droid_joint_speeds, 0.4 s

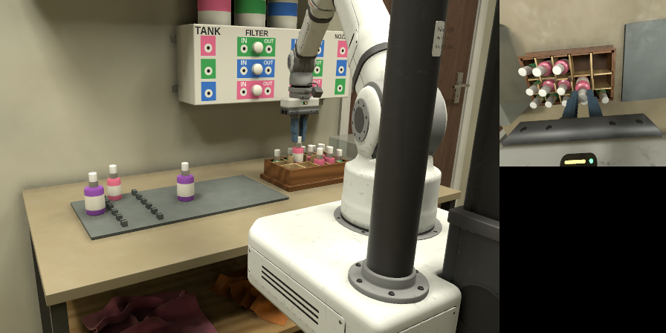R joints 24 44 83 0 53 -23, 627 -251 133, -1 0 -100, 1 100 0, 17. Torso joints 496. Base. Camera -368 515 382, 83 -50 -26, -51 -86 2

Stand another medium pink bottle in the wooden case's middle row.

[0.00, 0.08, 0.03, 0.00, -0.11, 0.00, 1.00, 0.000, 0.000, 0.000, 0.000]
